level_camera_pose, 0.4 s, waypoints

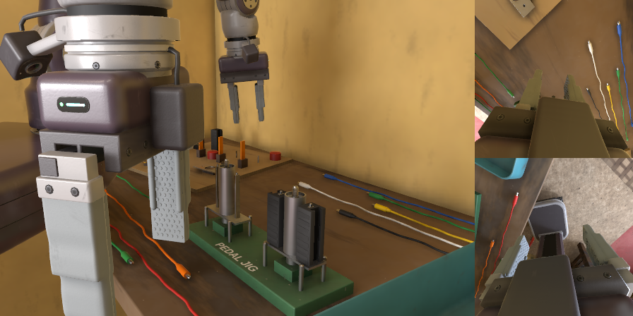R -69 134 256, 0 100 0, -29 0 -96, 94. L 22 134 855, 9 99 8, 100 -9 -5, 40. Base. Camera 304, 0 25 97, 100 1 0
R483534314500600500471500404094 L505533464509599508600491495040 B500500500

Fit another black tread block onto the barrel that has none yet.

L495536501513598513593492465040
